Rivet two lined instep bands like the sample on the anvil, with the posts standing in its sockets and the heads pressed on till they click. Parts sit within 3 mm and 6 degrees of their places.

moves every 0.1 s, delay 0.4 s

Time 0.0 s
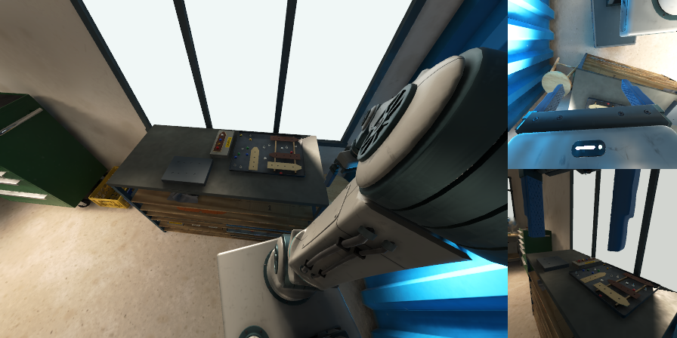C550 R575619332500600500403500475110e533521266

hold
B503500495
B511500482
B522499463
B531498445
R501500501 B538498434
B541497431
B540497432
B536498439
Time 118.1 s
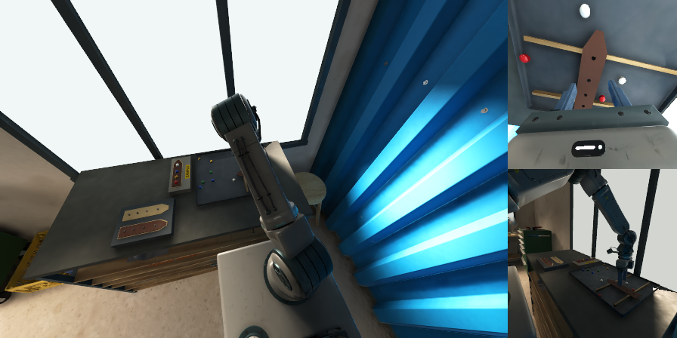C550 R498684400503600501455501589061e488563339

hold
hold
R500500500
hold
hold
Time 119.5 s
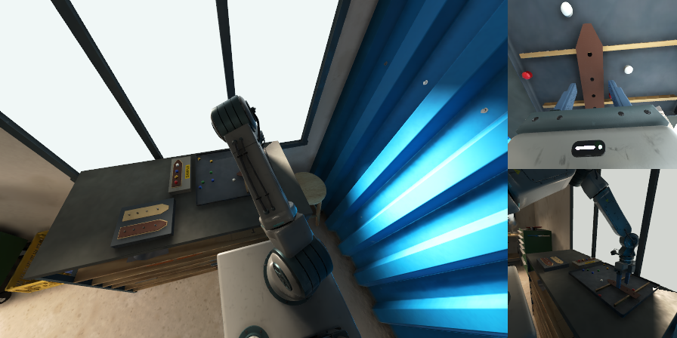C550 R500687399500600500476500597061e488565340

R499507500
R500504500
R500502500
hold
hold
hold
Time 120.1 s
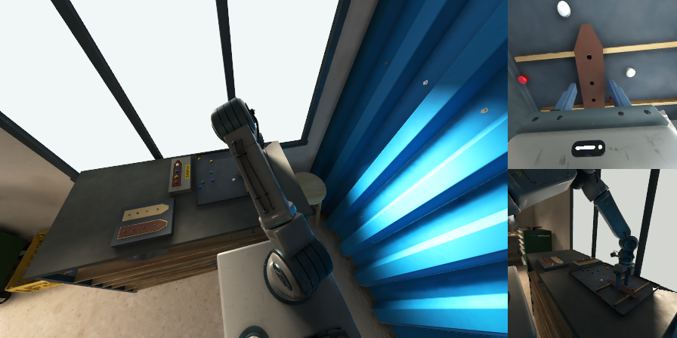C550 R499690399500600499477501597061e487567341

R501500500500500500460
R500500500500500500460
R500500500500500501460
R500500500500500501490
R500500500500500500490
R500500500500500500490
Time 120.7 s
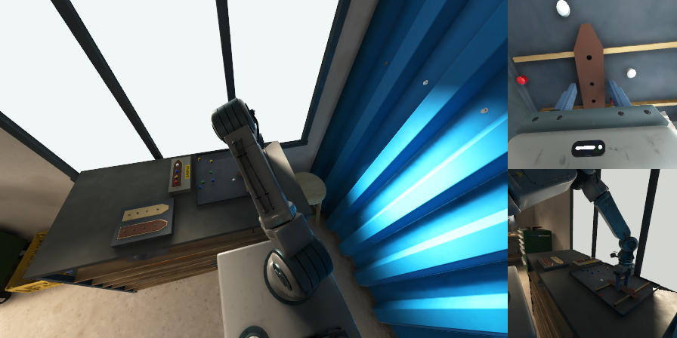C550 R499691399500600500477500597059e487567341

hold
hold
hold
hold
R500494500
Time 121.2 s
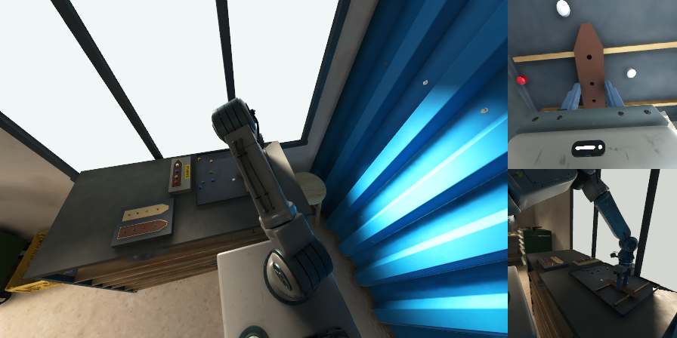C550 R499691399500600500477500597045e487567341

R499486500
R493477497
R485472492500498500500
R470473484500485500500
R459478479500472499500
R453488476500465499500
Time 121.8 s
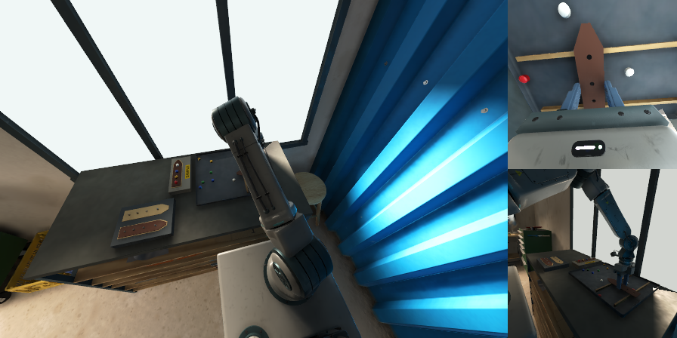C550 R499688399499600500477500597045e488565340

R451496475500464500500
R451500475499464500500
R450500475499464500500
R450499476500464500500
R451500475500464501500
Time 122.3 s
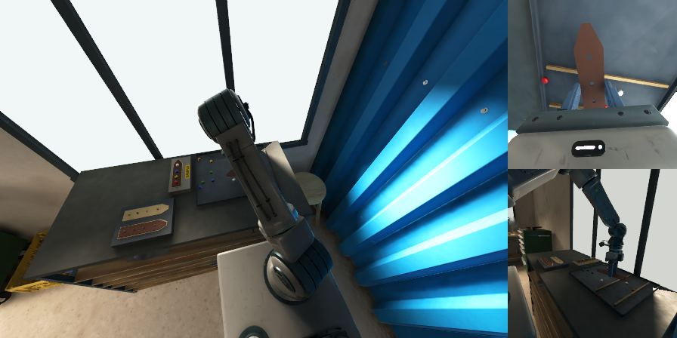C550 R483677391500600500447500585045e483556329

R451500475500464501500
R451500475500464500500
R450500475500464500500
R451500474500464500500
R451500475500464500500
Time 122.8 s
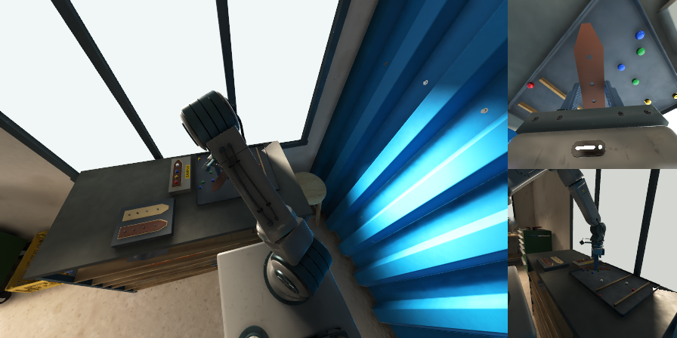C550 R458676378500600500407500536045e478554321

R450500475500464500500e483508490
R450500475500464501500e483510491
R450500475500464501500
R451500474500464500500
R451499475500464500500
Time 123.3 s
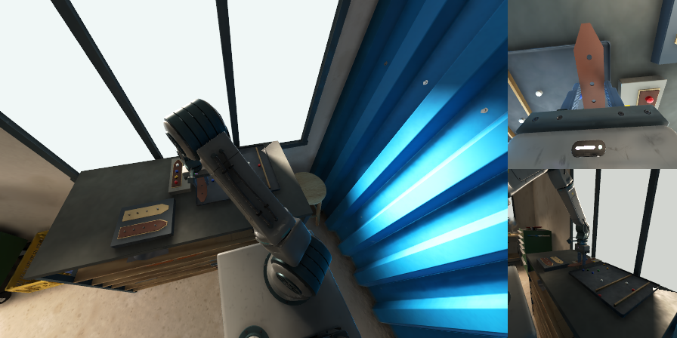C550 R433677365500600500404500472045e471555316

R451500475500464500500
R451500475500464500500
R450500475500464500500
R451501475500465501500
R455504477500465501500
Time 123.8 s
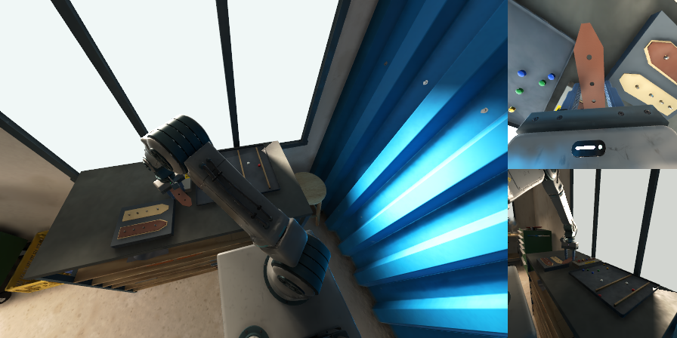C550 R409677353501600500436500423045e462562312

R461507480500466501500
R471511486500477500500
R482512491500489500500
R491510495
R497506499
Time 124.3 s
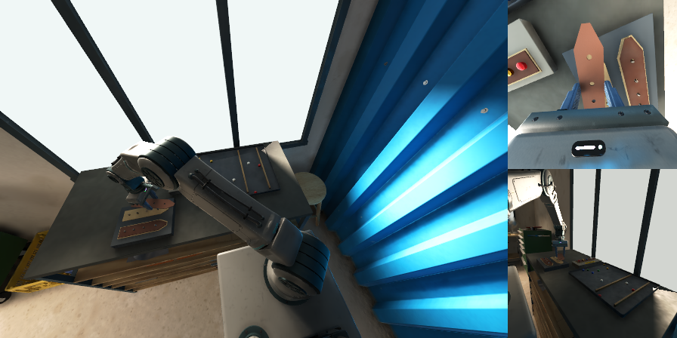C550 R382677339500600500501500400045e453574310

R500503500
hold
hold
hold
hold
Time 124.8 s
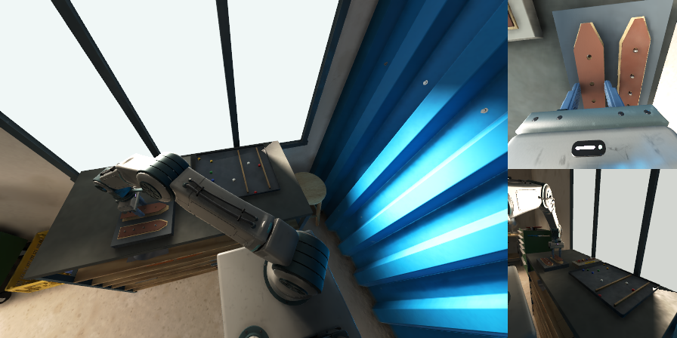C550 R373682334501600500523500403045e448584309

R500503500
R501505500
R501506500
R500505500
R500504500
R500504500
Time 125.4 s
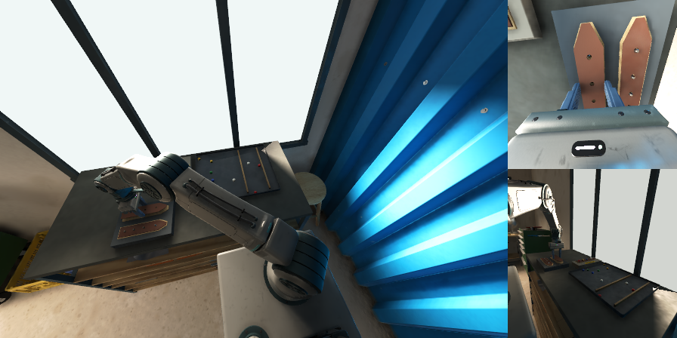C550 R373683334500600500523500403045e447584309

R500504500
R500504500
hold
hold
R501501499500499500510
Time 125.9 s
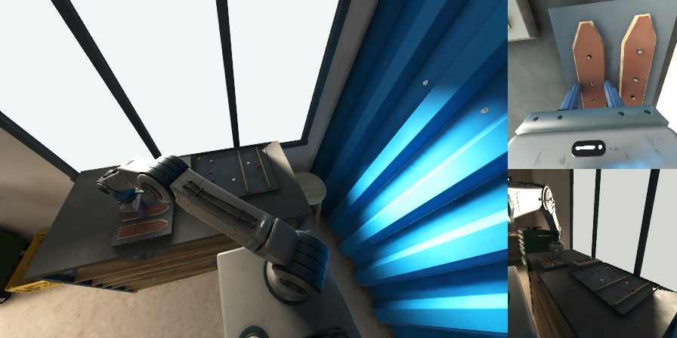C550 R373686334500600500523500403045e447585309

R501501499500499500509
hold
hold
R500496501
R500490501
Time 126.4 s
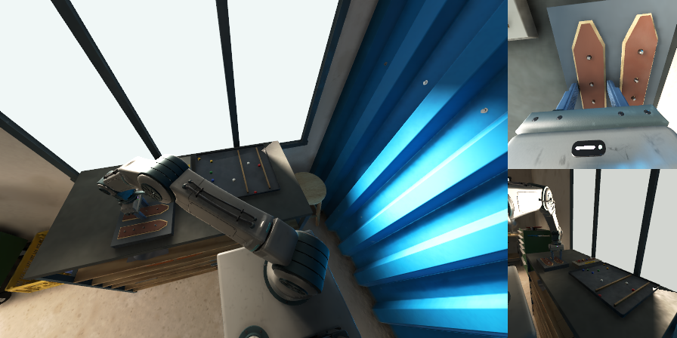C550 R373687334500600500524500403055e447586309

R507483502500503500500
R518478505500507500500
R533479509500511500472
R546485512500515500500
R554492513500519500500
R557497514500520500500
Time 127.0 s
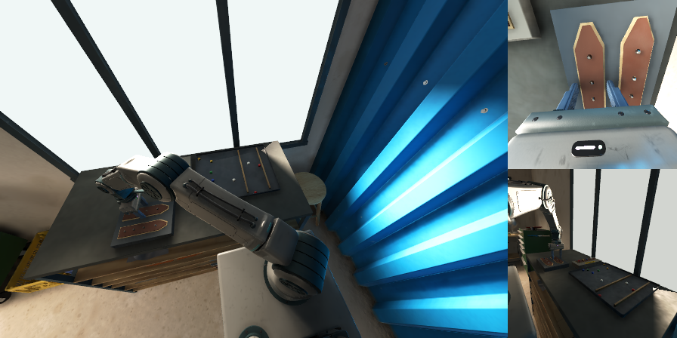C550 R374683334500600500522500403054e448583309

R557499513500520499500
R557500514499520499500
R556500513499520500500
R556500514500520500500e522479501
R556499513500520499500e521481500
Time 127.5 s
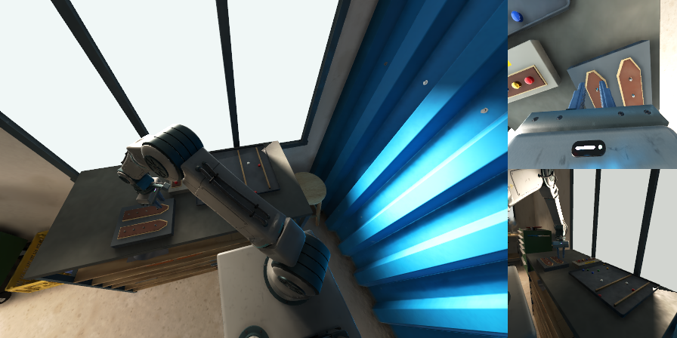C550 R397677340500600500495500400026e460564311

R556499514500520499500e522483503
R557500514500520500500e523485505
R557500514500520500500
R557500514500520500500
R556500514500519499500
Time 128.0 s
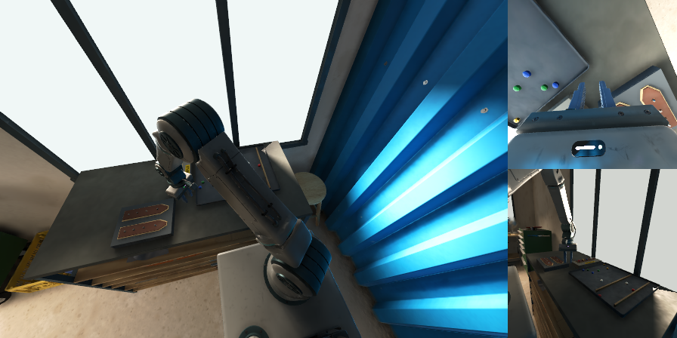C550 R426676347500600500460500408026e472552313

R557500514500519499500
R556500514500520500500
R557500514500520500500
R557500515500520500500
R556502514500520500500
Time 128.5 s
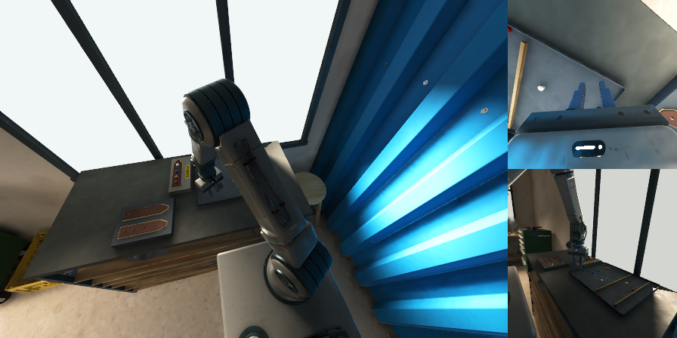C550 R455677355500600500430500428026e485545316

R556506513500520500500
R550514512500518499500
R539523510500514499500
R524527506500509500500
R511525503
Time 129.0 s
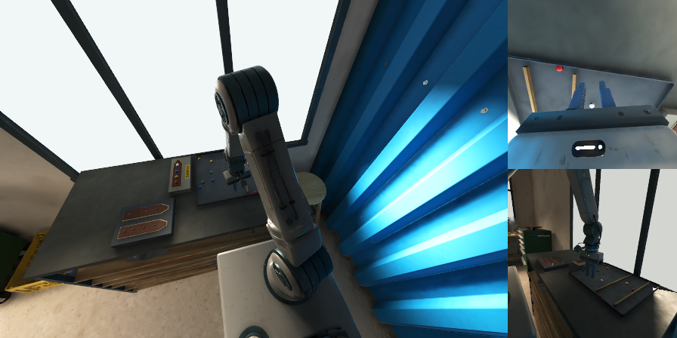C550 R484677362500600500410500457026e498541322

R503520501
R500516500
R499511500
R500506500
R501503500
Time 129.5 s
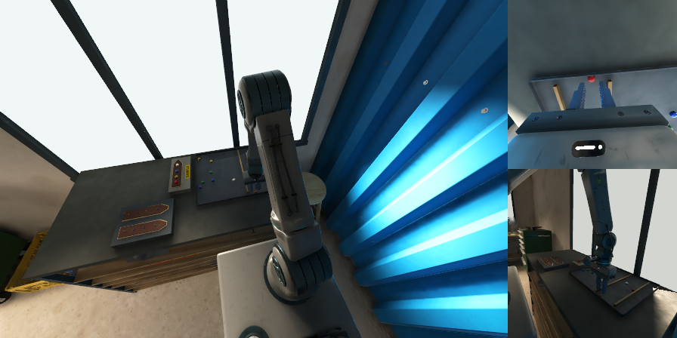C550 R501687367500600500402500478026e505548333

hold
hold
hold
R500500500499500500474
hold
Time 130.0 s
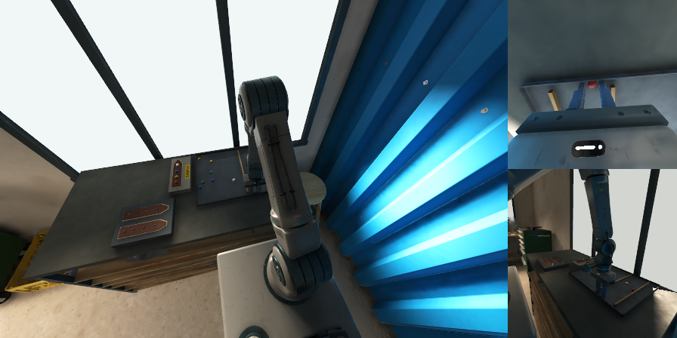C550 R501693367500600500403500478026e505551336

hold
hold
hold
hold
R500493500
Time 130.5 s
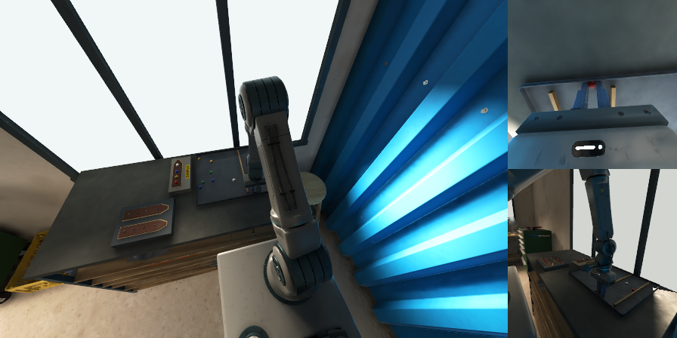C550 R501693367500600499403500478015e505552337

R499485500
R494476497
R486470494500499500500
R472469490500498500500
R461474486500498499500
R453484482500498499500
R449493481500498500500
R448498481500498501500
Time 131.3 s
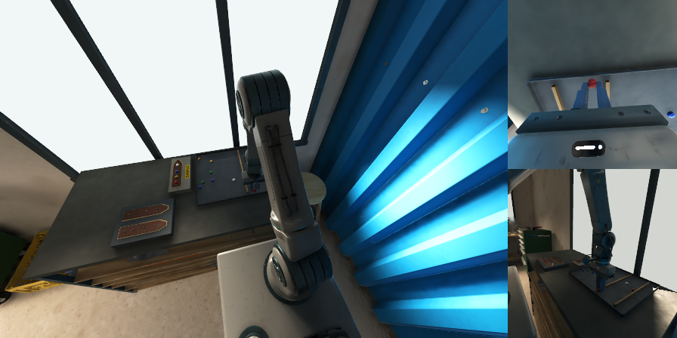C550 R499684366500600499403499477015e504545329

R448500481500498501500
R449500481500498500500e470505482
R449500480500498500500e470506482
R449500480500498500500e473507482
R448500481500498501500e475508483
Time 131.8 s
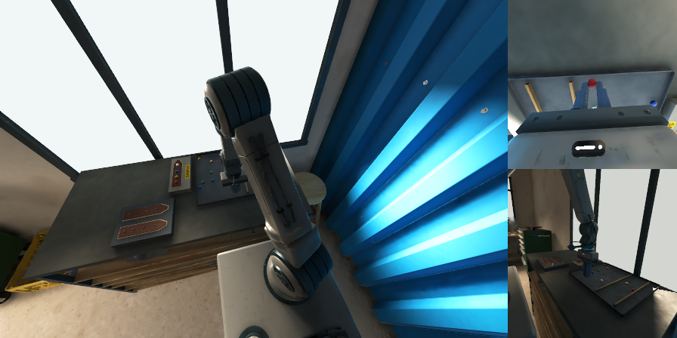C550 R475676357500600500404500474015e492541317

R449500481500498501500
R448500481500498500500
R449500481500497500500
R448500481
R449500481500498501500
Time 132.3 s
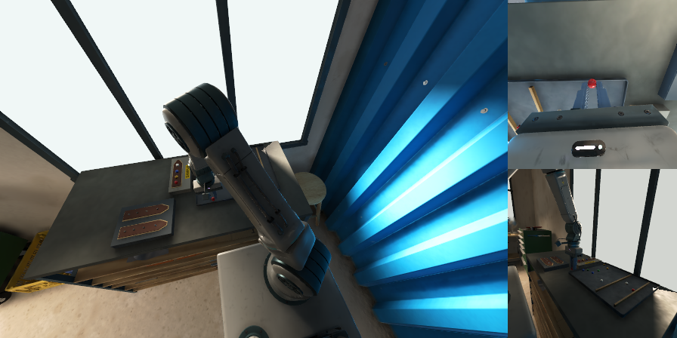C550 R449677347500600500405500470015e477545307

R449500480500498501500
R449500480500498500500
R448500480500498500500
R448500481500497500500
R449500481
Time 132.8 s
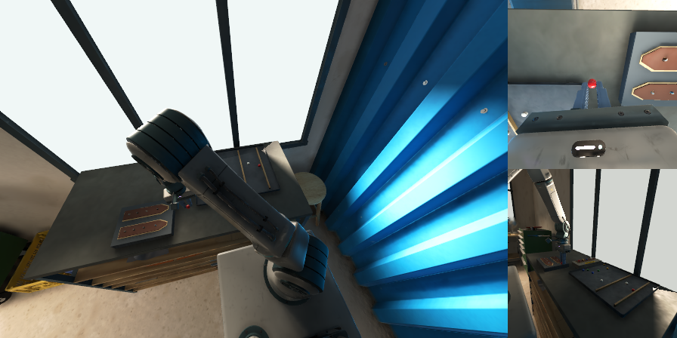C550 R422677336500600500406500467015e465551299

R449500481499498501500
R449500481499498501500
R449500481500498501500
R449501481500498501500
R453503482500498500500
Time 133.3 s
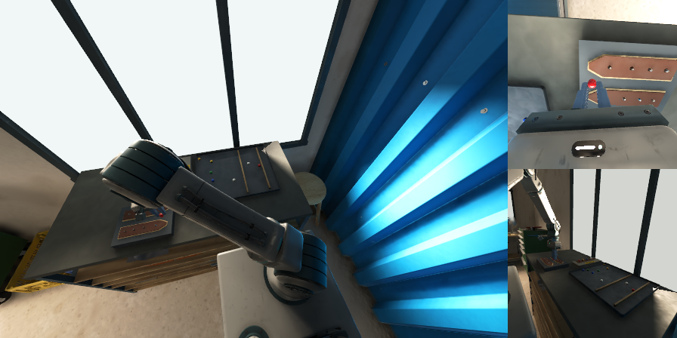C550 R396677326501600500407501463015e453561292

R459506484500498500500
R469509489
R479510493500499501500
R490509497500499501500
R496506499
